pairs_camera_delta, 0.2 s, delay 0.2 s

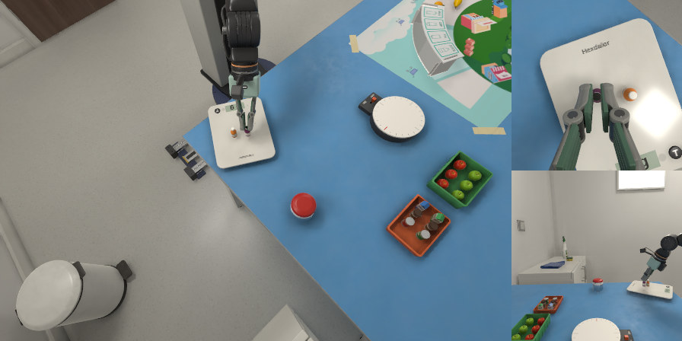R -25 -127 710, 1 81 59, -99 -6 10, 8. Base. Camera 677, -6 -39 -92

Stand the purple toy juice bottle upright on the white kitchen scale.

position x=-1 y=+4 z=+12 rotation rx=+0.1 ry=+0.0 rz=+0.0 grip=-8
